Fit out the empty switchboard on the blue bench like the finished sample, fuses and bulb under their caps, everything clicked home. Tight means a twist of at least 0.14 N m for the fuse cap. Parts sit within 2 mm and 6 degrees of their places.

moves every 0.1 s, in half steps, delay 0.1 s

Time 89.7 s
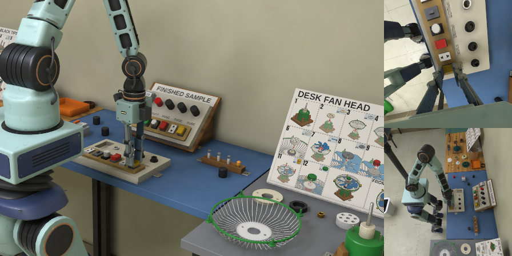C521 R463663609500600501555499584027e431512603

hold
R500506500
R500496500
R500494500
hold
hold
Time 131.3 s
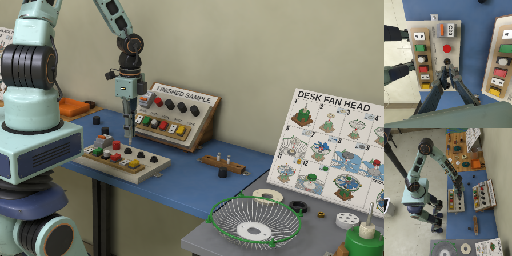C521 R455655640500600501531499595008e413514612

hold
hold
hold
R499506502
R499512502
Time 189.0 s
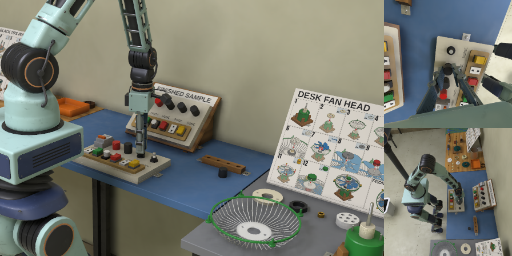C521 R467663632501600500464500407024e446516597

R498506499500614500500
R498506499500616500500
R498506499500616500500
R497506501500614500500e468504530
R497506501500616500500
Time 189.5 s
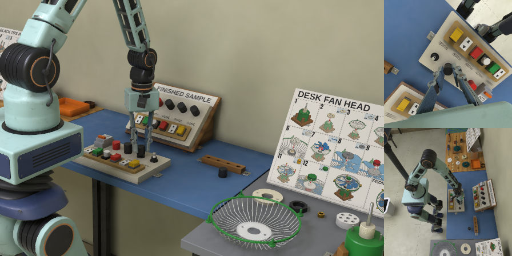C521 R466663632500600500401500485024e438515603

R497504501500616500500
R497504501500614500500
R497504501500616500500
R497504501500616500500
R499504502500616500500
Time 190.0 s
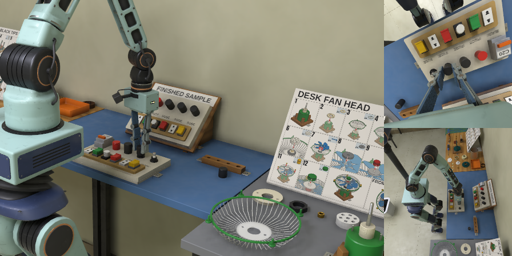C521 R466663632500600500440500580024e430517610

R499504502500614500500
R499504502500614500500
R499504502500616500500e463516532
R499504502500616500500
R499504502500614500500
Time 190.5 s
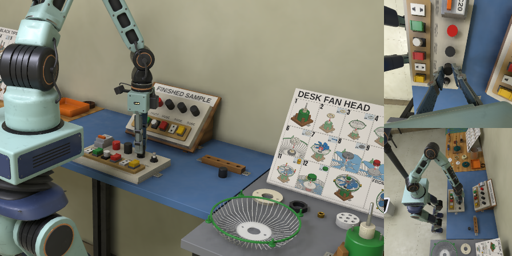C521 R465663633499600501541499591024e420520618

R499504502500616500500
R499504502501616498500
R500504500501616498500
R500504500500614500500
R500504500500616500500
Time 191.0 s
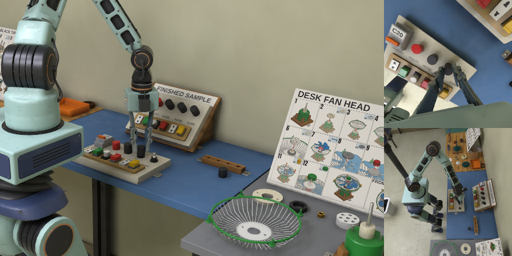C521 R466663633499600502600500509024e412525624

R500502500500616500500e464532530
R500502500500616500500
R500502500500616500500
R500502500500616500500
R498502499500614500500
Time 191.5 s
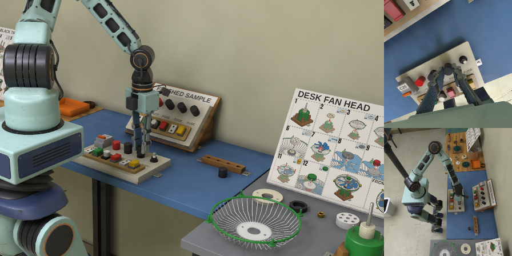C521 R466663633500600502555502416024e403532631

R498502499500606500500
R498502499499566502500
hold
R498502499500504500500
hold
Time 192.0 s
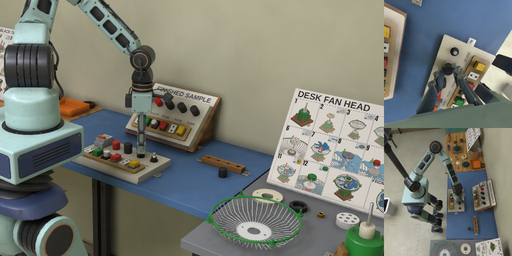C521 R466663633500600502507502400024e400536633

hold
R498502499499498502510
hold
R500502500500500500500
hold
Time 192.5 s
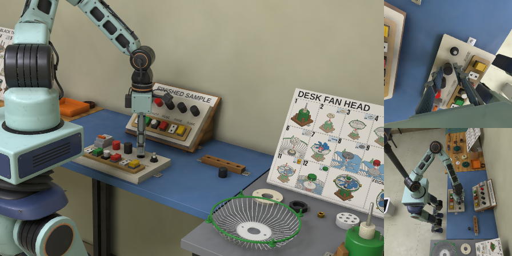C521 R466664633499600501507502400034e400536633

R500500500500492500500e497502501
R500498500500452500500e504492495
R497498501500408500500
R498500499500388500500
R500500500500386500500
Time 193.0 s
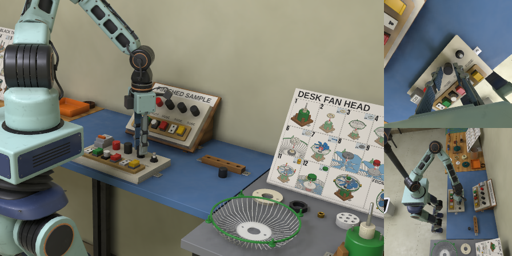C521 R465664633500600501559501419034e403532631

R500500500500386500500e527476481
R500500500500384500500
R500500500500384500500
R500500500500386500500
R500500500500386500500
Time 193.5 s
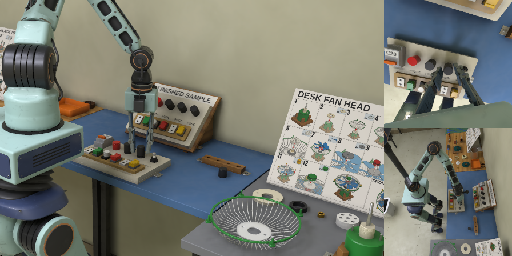C521 R465664633500600501599500513034e412525624

R500498500500384500500e532480476
R500498500500384500500
R500500500500384500500
R500500500500384500500
R500500500499386502500
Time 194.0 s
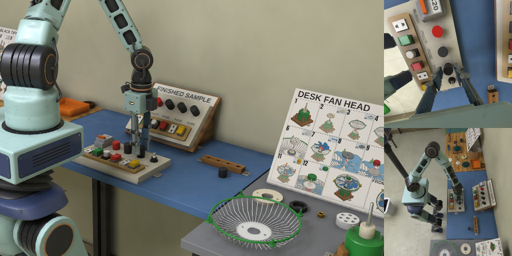C521 R466663633500600501534499594034e421520617

R500500500499386502500
R502500501500386500500
R502500501500386500500
R498500499500386500500e526492478
R500500500500384500500
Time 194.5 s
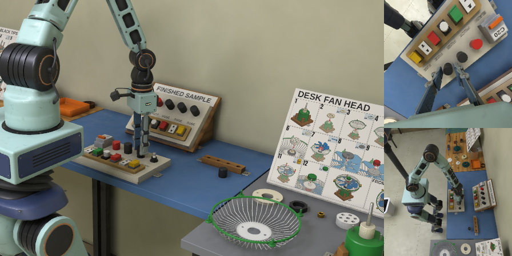C521 R466663633500600501433500574034e430517611

R500500500500386500500
R502500501500386500500
R500500500500386500500
R500500500500386500500
R500500500500386500500
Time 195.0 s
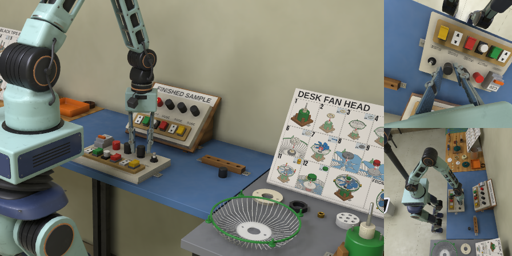C521 R466664632500600500403501476034e438516604

R500500500500386500500
R500500500500386500500
R500500500500386500500e524502480
R500500500500386500500
R498500499500386500500
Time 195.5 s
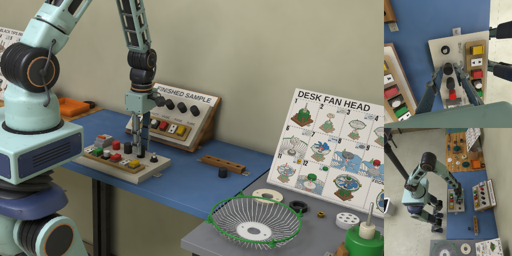C521 R466664632501600500476500403034e446516598

R500500500500388500500
R500500500500386500500
R500500500500394500500
R500500500500434500500
R500500500500476500500
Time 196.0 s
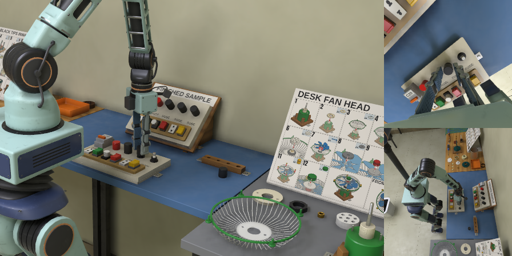C521 R467664632501600500563499422034e453517591

hold
hold
R500500500500502500466
hold
hold
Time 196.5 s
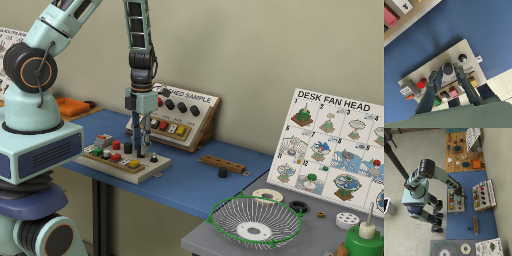C521 R467664632501600500564499423025e454517591

hold
hold
hold
R500500500500526500500
R499500502500572500500
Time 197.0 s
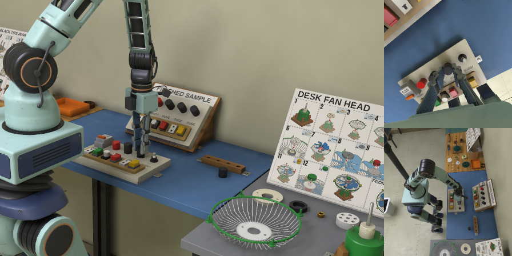C521 R467664632501600500558499419024e453517592

R499500502500604500500
R500500500500612500500
R500500500500616500500e466494529
R500500500500614500500
R500500500500614500500
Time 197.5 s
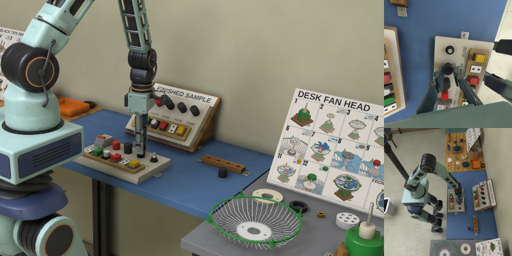C521 R466664632500600500460500408024e445516598

R500500500500616500500
R500500500500614500500
R500500500500614500500
R500500500500616500500
R500500500500614500500
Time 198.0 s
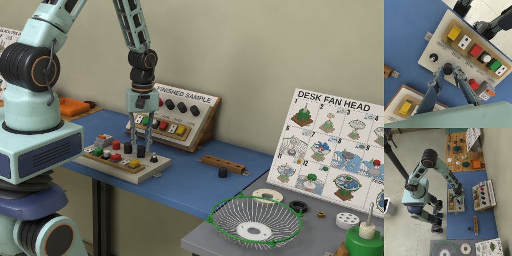C521 R466664632500600500400500493024e438516605

R498500499500614500500
R498500499500616500500e460504529
R498498499500614500500
R498498499500614500500
R498498499500614500500
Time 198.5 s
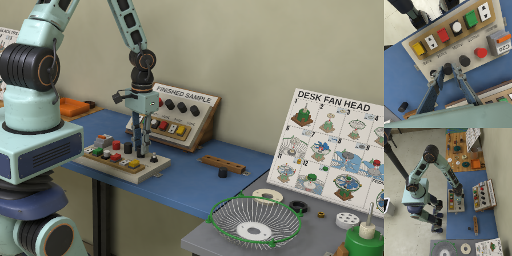C521 R466664633500600501446499584024e429517612

R498498499500614500500
R498498499500614500500
R497498501500614500500
R497498501500614500500
R497498501500616500500
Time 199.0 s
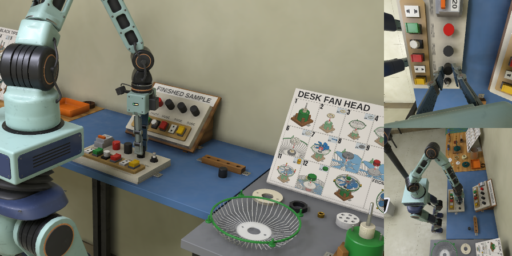C521 R466664633500600501549499587024e420521619

R497498501500616500500
R497498501500614500500
R497498501500614500500
R497498501500616500500
R497498501500614500500
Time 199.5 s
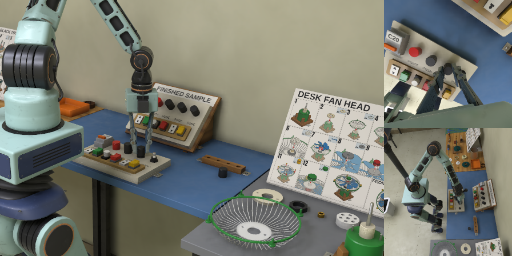C521 R466664633500600501600500497024e410526626

R497498501500612500500
R499498502500614500500e466530525
R499498502500616500500
R499496502500616500500
R499496502500616500500
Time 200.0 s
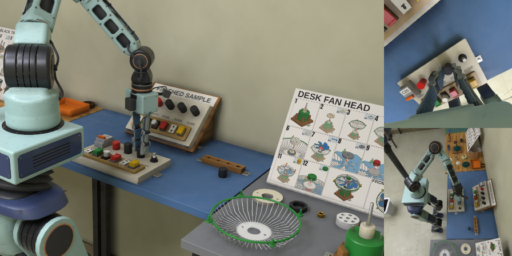C521 R466664633500600501545501411024e402534632

R499496502500588500500
R499496502500542500500
hold
hold
R499496502500498500510
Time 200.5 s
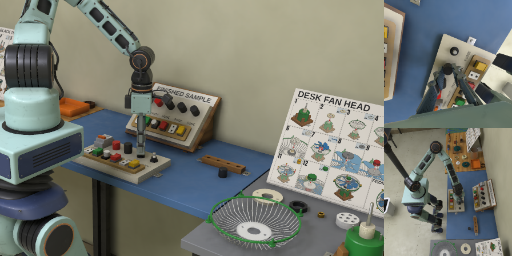C521 R466664633500600501505501400024e400537633

hold
hold
hold
R499502497500492500500e500502500
R499500497500452500500e509492495
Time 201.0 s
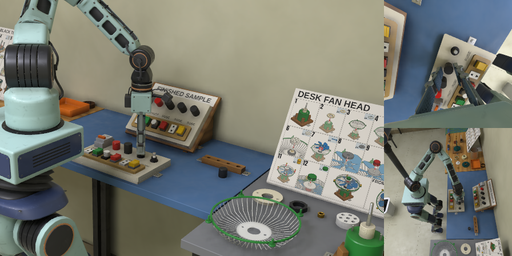C521 R465664634500600502508502400034e399536633

R499500497500408500500
R501500498500388500500
R500500500500386500500e525476482
R500500500500384500500
R500500500500386500500
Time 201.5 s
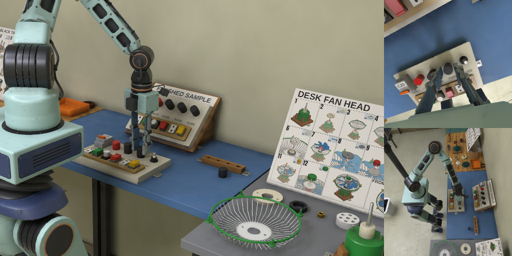C521 R465664633500600502587501451034e406530629

R500498500500384500500
R500498500500384500500
R500500500500386500500
R500500500500386500500e531482478
R500500500500386500500
